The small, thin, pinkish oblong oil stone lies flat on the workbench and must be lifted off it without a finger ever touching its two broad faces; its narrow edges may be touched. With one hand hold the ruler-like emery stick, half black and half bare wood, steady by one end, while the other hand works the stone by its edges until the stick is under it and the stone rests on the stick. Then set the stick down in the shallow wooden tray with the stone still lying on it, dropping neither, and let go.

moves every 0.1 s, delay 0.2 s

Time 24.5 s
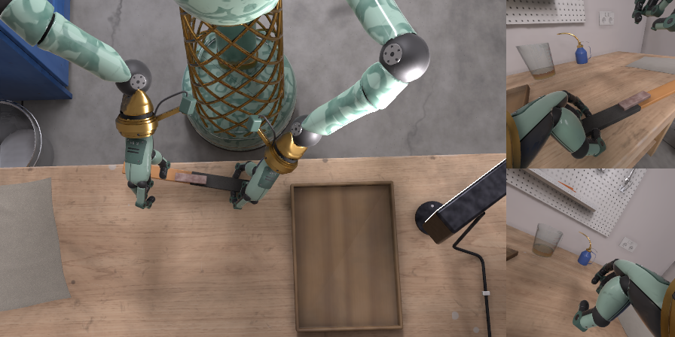C581 R457731283523589460467468411021t514516590i514563591m506537562e414672345 L488765289438578509514500599013t514478591i515445592m506462552e554696330

L500490502
L500494502
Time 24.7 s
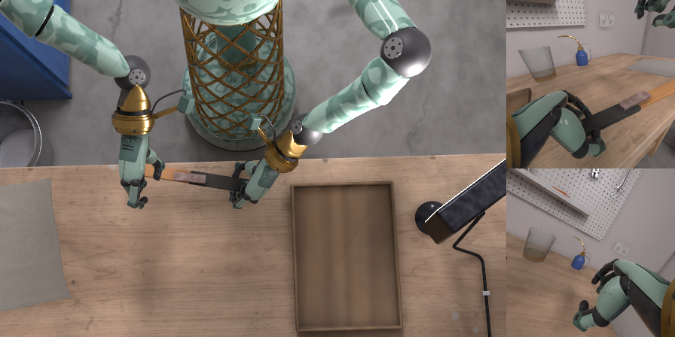C581 R455727282520587455464464414021t514516590i514563591m506537562e414670347 L488761289438578509514500599013t514478591i515445592m506462552e554694331

R500500501
hold
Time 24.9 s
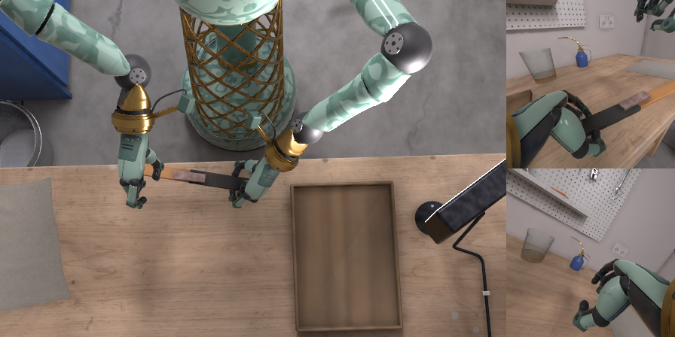C581 R455727282519587455464463414021t514516590i514563591m506537562e415669348 L488760290438578509514500599013t514478591i515445592m506462552e554691332

hold
hold
hold
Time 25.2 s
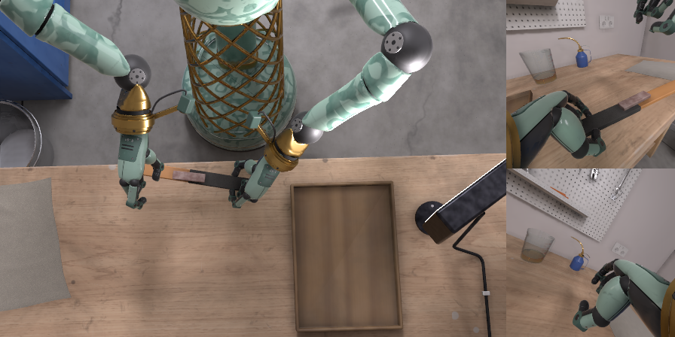C581 R455727282519587455464463414021t514516590i514563591m506537562e415670348 L488759290438578509514500599013t514478591i515445592m506462552e554691332

hold
L501499502
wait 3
L505500499500497500500
L510500498500495500500
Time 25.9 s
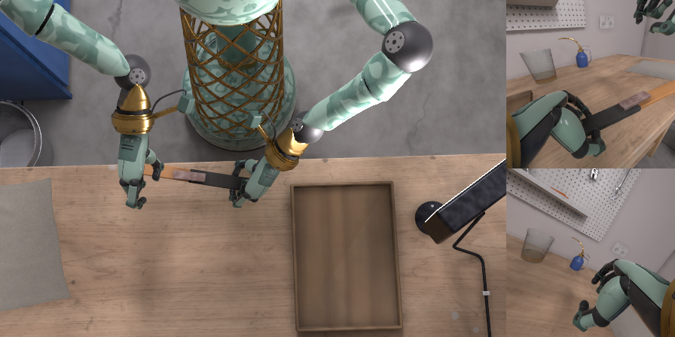C581 R455727282519587455464463414021t514516590i514563591m506537562e415670348 L488759290438578509514500599013t514478591i515445592m506462552e554691332

L513500497500493500500
L516500496500491500500
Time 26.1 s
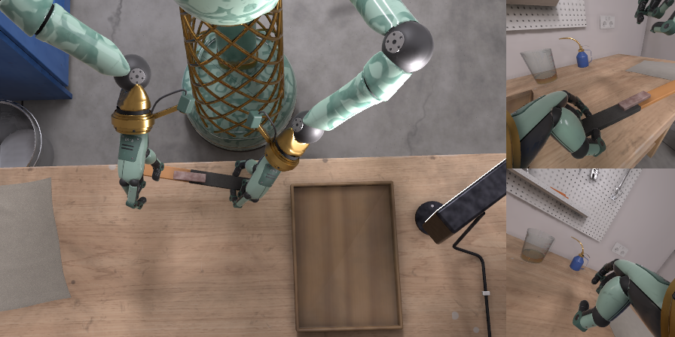C581 R455727282519587455464463414021t514516590i514563591m506537562e415670348 L488759289438578508513500599013t514478591i515445592m506462552e554691332

L519500495500490500500
L520500494500488500500
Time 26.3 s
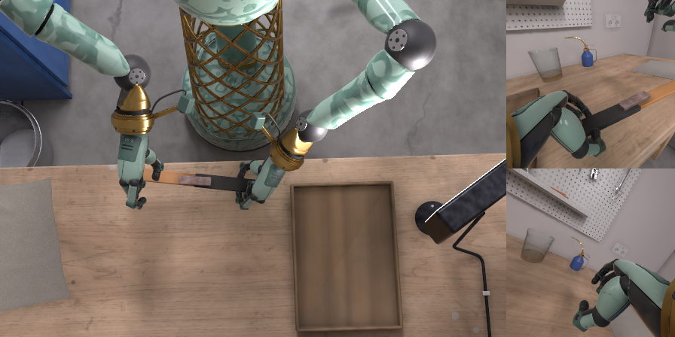C581 R455727282519587455464463414021t514516590i514563591m506537562e415670348 L491759288438578505508500600013t514478591i515445592m506462552e555690333

L523500494500487499500
L525500493500486499500
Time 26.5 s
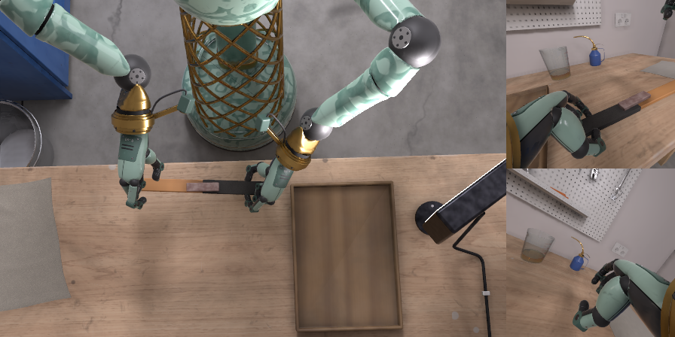C581 R455727282519587455464463414021t514516590i514563591m506537562e415670348 L495759287438578500500500600013t514478591i515445592m506462552e557690334

L526500493500485499500
L527500493500485499500t501493497
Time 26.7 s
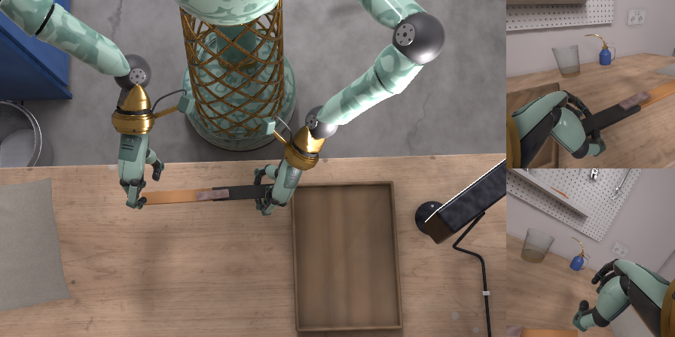C581 R455727282519587455464463414021t514516590i514563591m506537562e415670348 L500759285438579494490500600013t514478591i515445592m506462552e558689335

L528500493500485499500t501491496i501510495
L528500494500484500500t501492497
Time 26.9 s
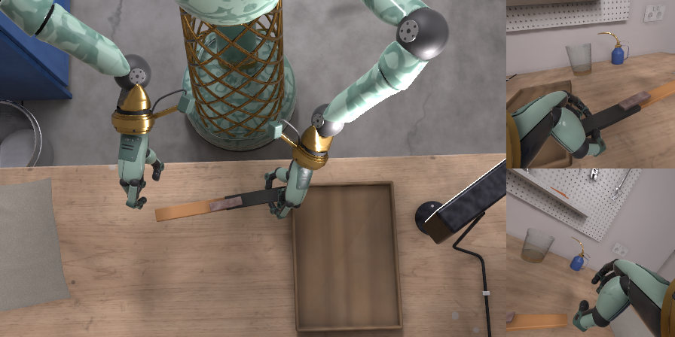C581 R455727282519587455464463414021t514516590i514563591m506537562e415670348 L506760283440579487479500598013t514478591i515445592m506462552e559688336

L527501494500484500500t501491496
L527501494500485499500t501492497
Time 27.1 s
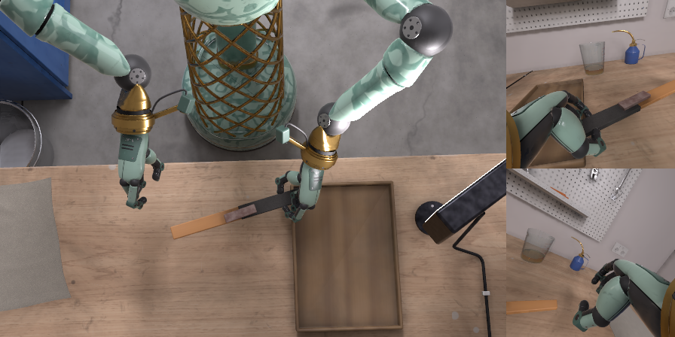C581 R455727282519587455464463414021t514516590i514563591m506537562e415670348 L512760281442579481468500595013t514478591i515445592m506462552e560687337

L528500495500485499500i502509496
L528500495500484499500e502500501
